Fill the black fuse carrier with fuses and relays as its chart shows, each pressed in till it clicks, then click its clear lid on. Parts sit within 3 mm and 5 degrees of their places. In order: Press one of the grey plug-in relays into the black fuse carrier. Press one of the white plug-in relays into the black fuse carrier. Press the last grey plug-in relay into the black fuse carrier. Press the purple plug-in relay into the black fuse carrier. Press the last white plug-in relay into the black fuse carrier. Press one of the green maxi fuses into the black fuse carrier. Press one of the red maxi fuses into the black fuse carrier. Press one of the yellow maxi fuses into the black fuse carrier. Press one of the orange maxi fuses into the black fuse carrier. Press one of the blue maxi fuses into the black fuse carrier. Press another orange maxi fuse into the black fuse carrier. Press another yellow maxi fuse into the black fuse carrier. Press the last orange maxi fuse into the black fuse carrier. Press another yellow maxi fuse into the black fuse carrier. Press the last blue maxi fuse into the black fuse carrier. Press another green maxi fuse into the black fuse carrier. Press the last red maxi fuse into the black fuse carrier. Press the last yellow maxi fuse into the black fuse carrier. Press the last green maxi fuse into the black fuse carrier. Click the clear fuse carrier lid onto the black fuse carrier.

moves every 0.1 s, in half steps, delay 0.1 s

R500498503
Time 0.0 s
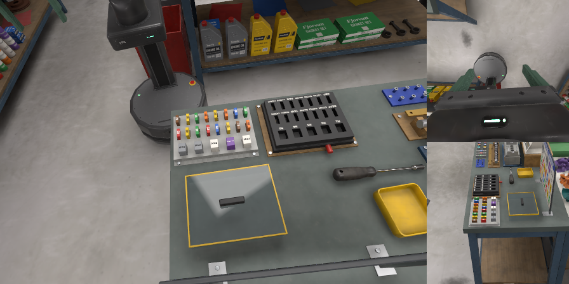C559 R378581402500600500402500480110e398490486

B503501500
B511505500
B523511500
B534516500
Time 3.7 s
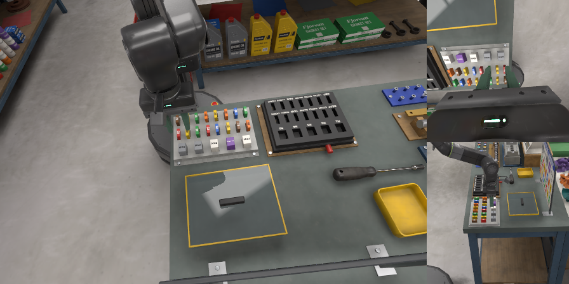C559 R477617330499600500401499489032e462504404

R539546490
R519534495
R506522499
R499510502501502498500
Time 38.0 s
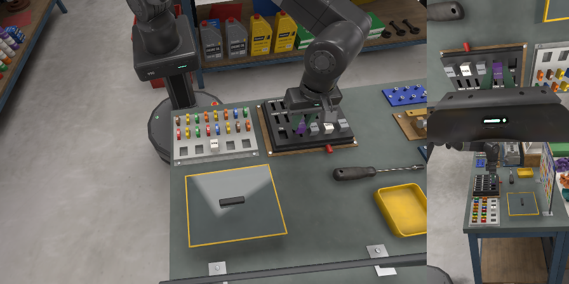C559 R551627337500600500400500491021e501526403

R499506502
R499514502
R499516502
R499514502
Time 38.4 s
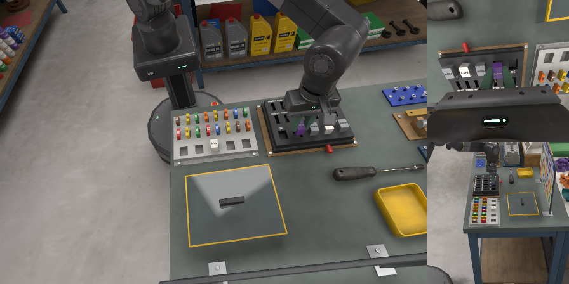C559 R551630337500600500400500491021e502527402

R498518503
R496524502
R496528502
R496530502
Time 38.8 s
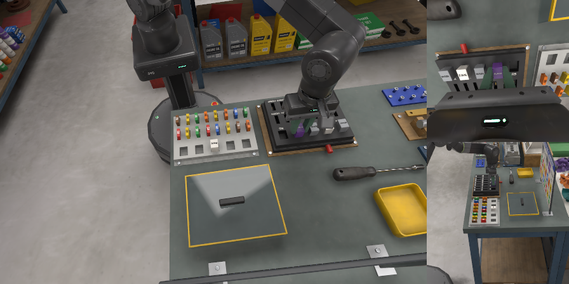C559 R551632337500600500400500491021e503528401

R498530503
R498520503
R498510503
R498500503
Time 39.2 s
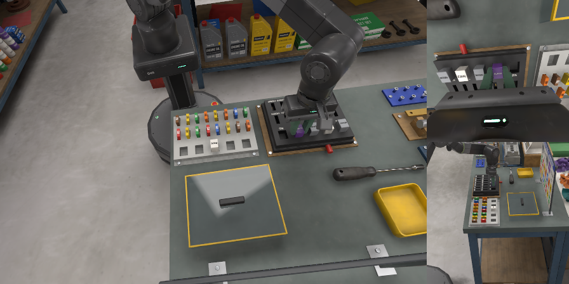C559 R551633337500600500400500491021e503528401

R496498502
hold
hold
R498498503500500500511
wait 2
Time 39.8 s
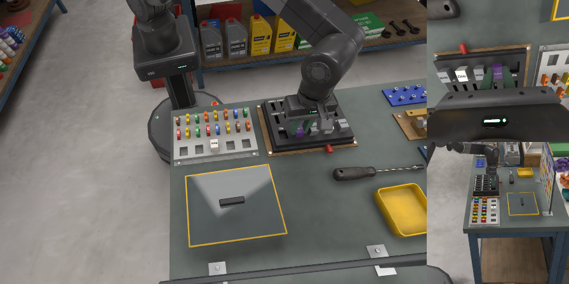C559 R551633337500600500400500491021e503528401

hold
hold
hold
R497492500
R497482500
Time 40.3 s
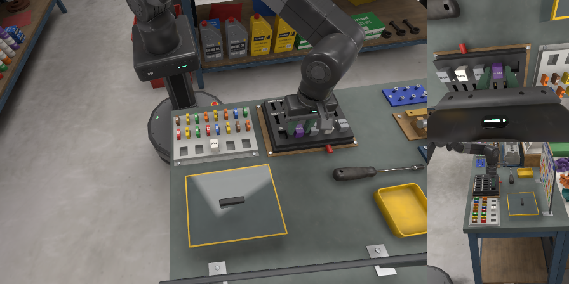C559 R551633337500600500400500491032e503528401

R486474499
R466470498
R437474496
R408486493
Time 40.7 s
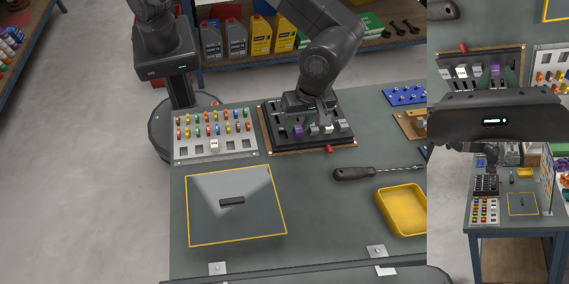C559 R546628336500600500400500491032e497523402

R394494492
R392498491
R392498491
R391498492
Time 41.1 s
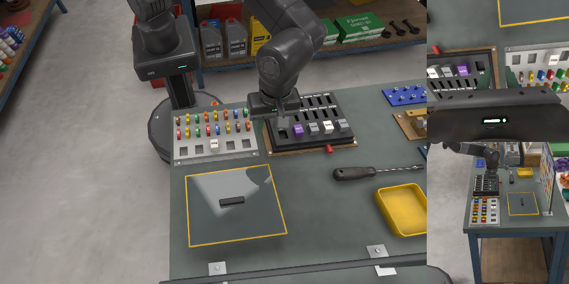C559 R523627334500600500400500491032e485515402

R394498492
R399502491
R413508494
R431518496
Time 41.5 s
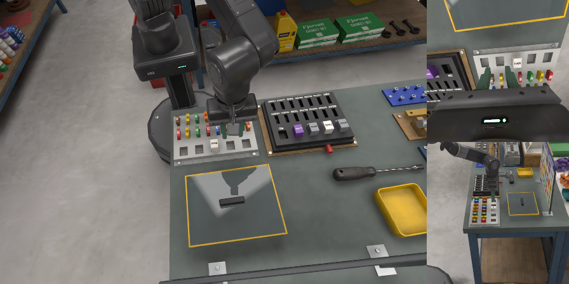C559 R500627332500600500400500491032e475511400

R456522498
R478520498
R492512501
R498504503
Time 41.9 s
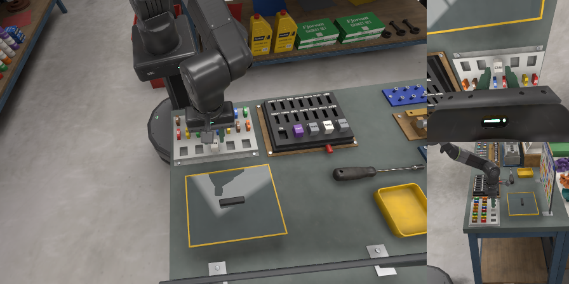C559 R492632331500600500400500491032e473512398

hold
hold
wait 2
R500500500
hold
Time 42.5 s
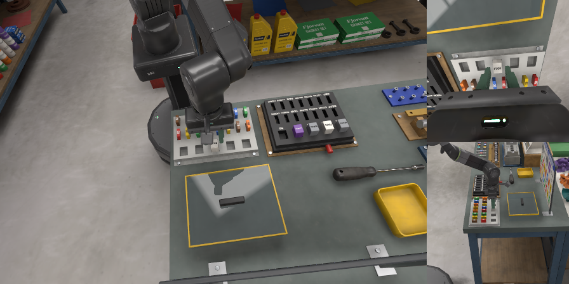C559 R492632331500600500400500491032e473512398

hold
R500498503
hold
hold
R499510502
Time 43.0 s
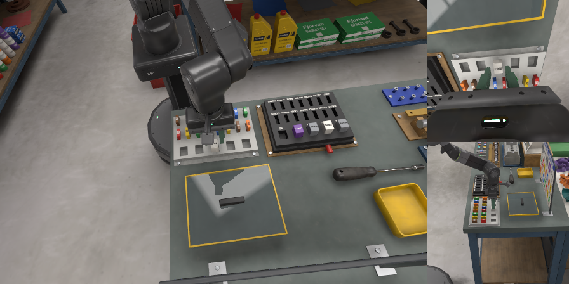C559 R493632331500600500400500491032e473512398

R499520502
R497522500
R497518500
R499512502
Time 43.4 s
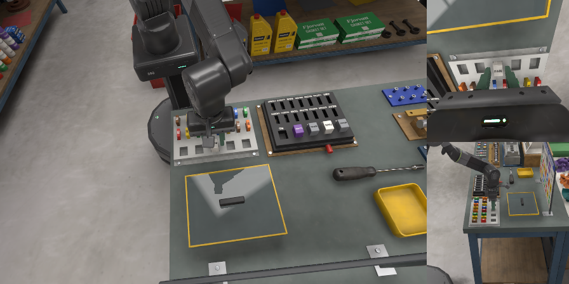C559 R492637331500600500400500491032e475514396

hold
R499500502
R499500502500500500468
hold
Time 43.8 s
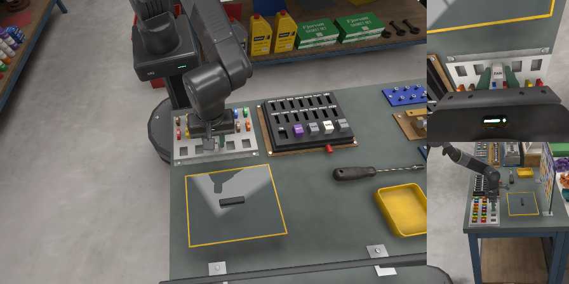C559 R492638331500600500400500491032e475514395

R499498502
hold
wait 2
R499496502
R499488502
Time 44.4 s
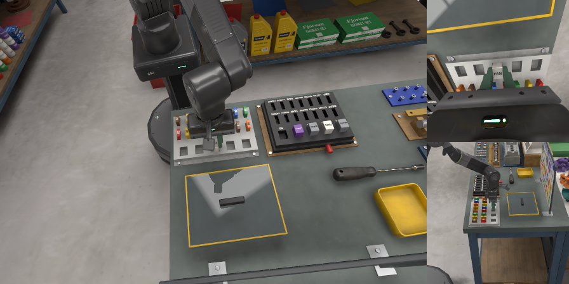C559 R492638331499600500400500491021e475514395

R499476502
R499454502
R505434504
R532430505
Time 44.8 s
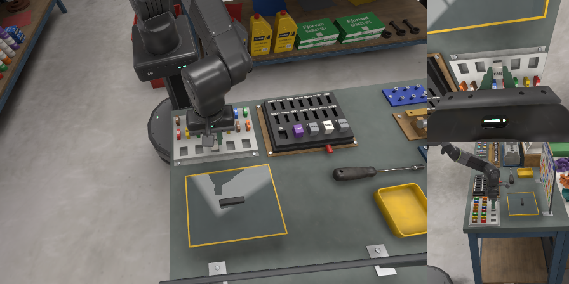C559 R493630331500600500400500491021e473510400

R565442508
R589466510
R602486510
R607496511
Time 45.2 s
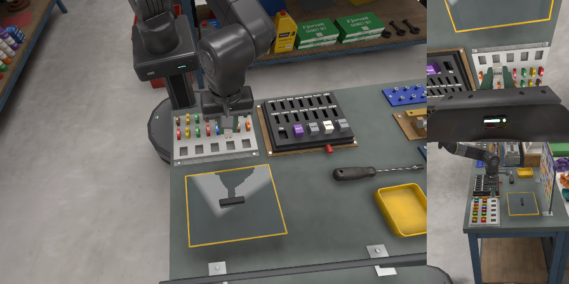C559 R508620333499600500400499491021e480511403

R605498512
R602502513
R594508511
R571520508
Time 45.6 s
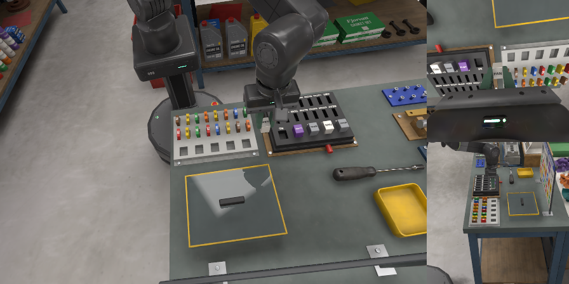C559 R532621335499600500400499491021e491517404

R546528506500500497500
R520526503
R504518501
R499510502
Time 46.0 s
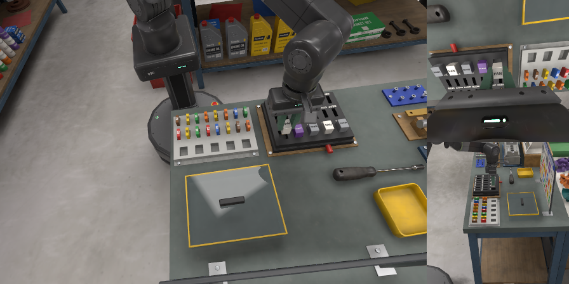C559 R541626336500600500400500491021e496522402

hold
hold
hold
hold
R496504502
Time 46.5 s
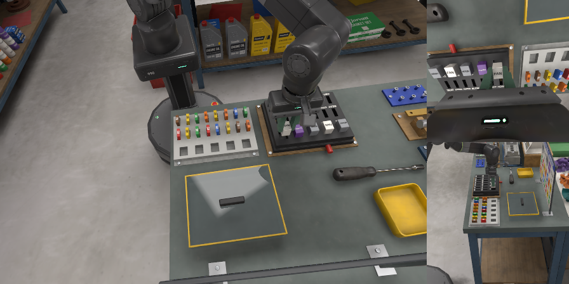C559 R541627336500600500400500491021e496522402

R496512502
R497516500
R499516502
R499518502
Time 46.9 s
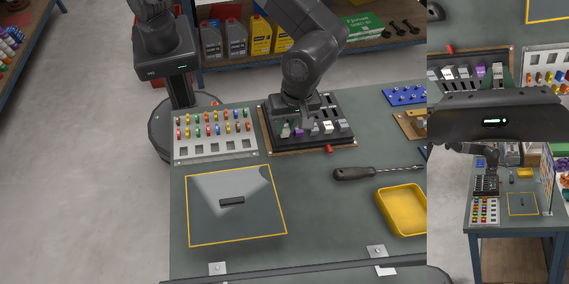C559 R541630336500600500400500491021e497523401

R499524502
R499528502
R499530502
R499530502
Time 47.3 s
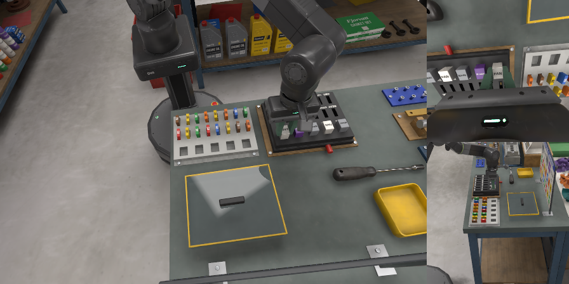C559 R541633336500600500400500491021e498524400

hold
R499512502
R499502502
R499500502
hold
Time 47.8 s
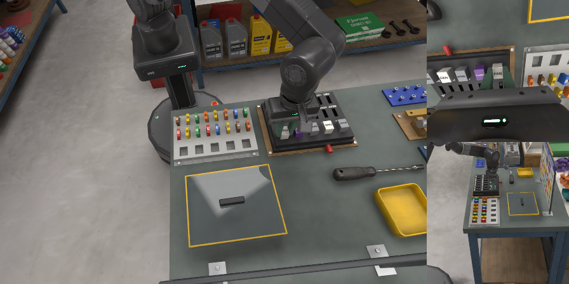C559 R541633336500600500400500491021e498524401

hold
R499498502
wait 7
R499498502500500500511
hold
hold
hold
hold
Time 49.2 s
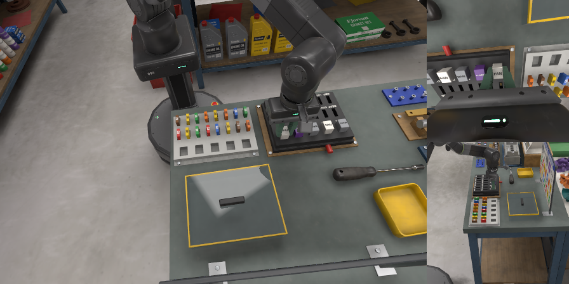C559 R541633336499600500400500491032e498524401

hold
R496496502
R496488502
R493480502
R479472504
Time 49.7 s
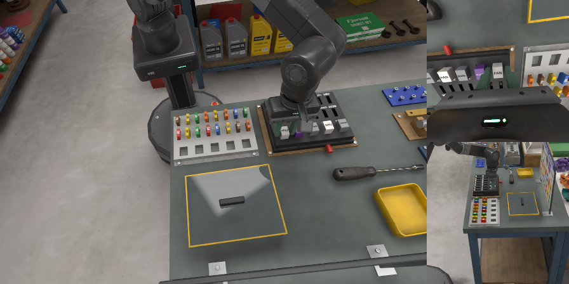C559 R541632336500600500400500491032e497523401

R459472506500500500487
R433480510
R410490513
R401496516
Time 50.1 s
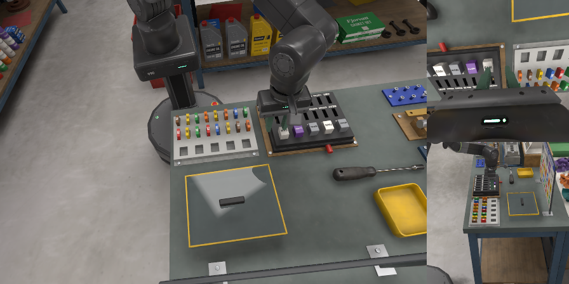C559 R530627337500600500400500491032e489515404

R398498516500500500500
R399498514
R399498514
R401498516
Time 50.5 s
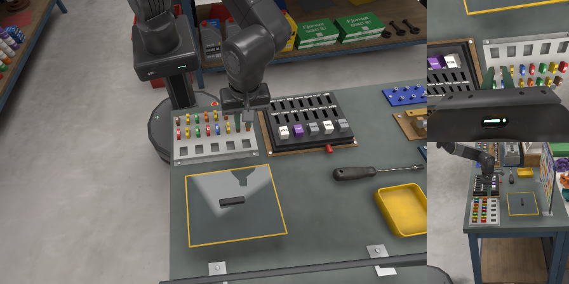C559 R508627340500600500400500491019e477508406

R401500516
R408504513
R419510512
R441522510
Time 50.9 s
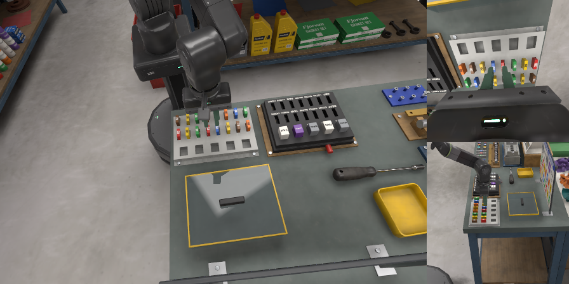C559 R487628343500600500400500491019e468504407

R464528507
R482524503
R495516503
R500508503
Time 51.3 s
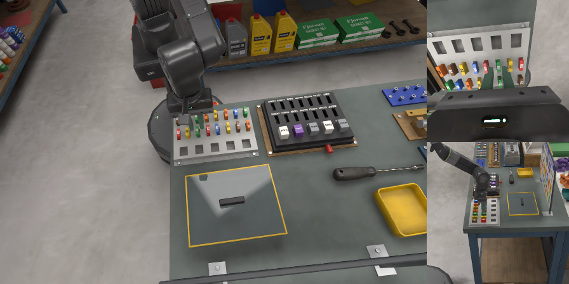C559 R480633344500600500400500491019e467505404

hold
R499498502
hold
R499502502
R499512502
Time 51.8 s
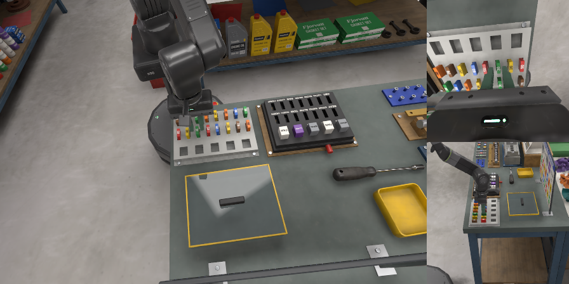C559 R480634344500600500400500491019e467506404

R499520502
R499520502
R499516502
R499510502
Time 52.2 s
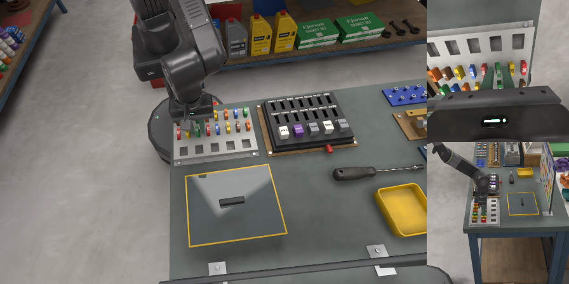C559 R480639344500600500400500491019e469508401

R499506502
hold
hold
R499498502500500500481
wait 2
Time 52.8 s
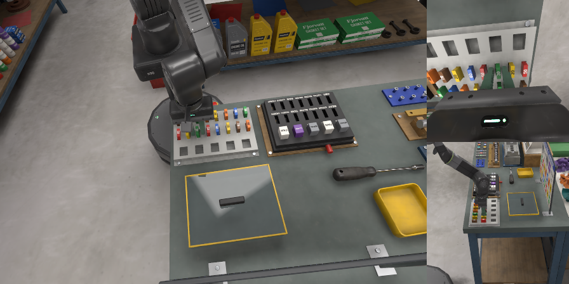C559 R480639344500600500400500491019e469508401

hold
hold
hold
R499496502
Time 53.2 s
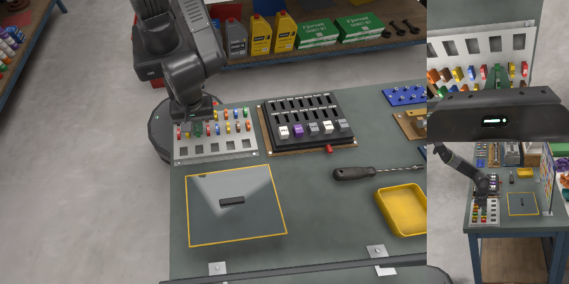C559 R480639344500600500400500491008e469508401

R499486502
R499472502
R500448503
R509432502
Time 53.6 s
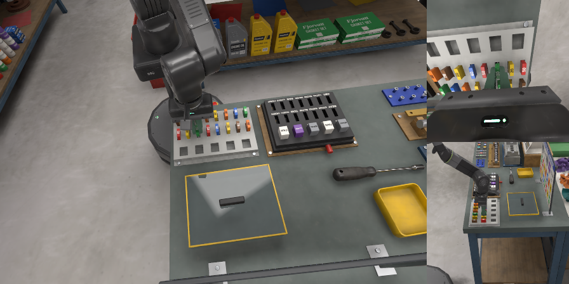C559 R480635344500600500400500491008e467505405

R540432504
R575446509
R598470509
R607490511
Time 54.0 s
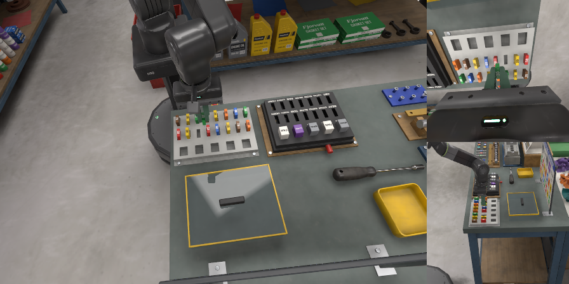C559 R492622345500600500400500491008e470503411

R611498512
R611498512
R609498510
R608500512
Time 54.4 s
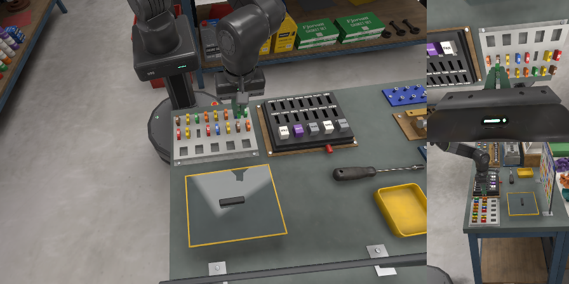C559 R517622347499600500400499491008e482507411

R608500512
R609498510
R608498512
R608498512
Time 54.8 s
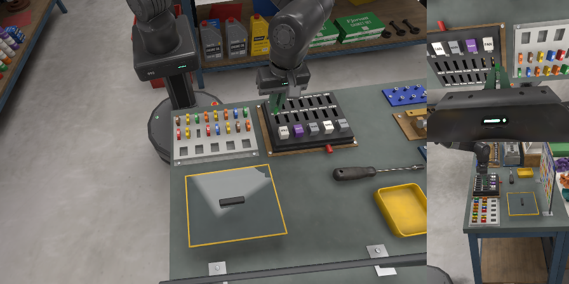C559 R541622349499600500400499491008e495515412

R608498512
R607500511
R602502510
R595506509
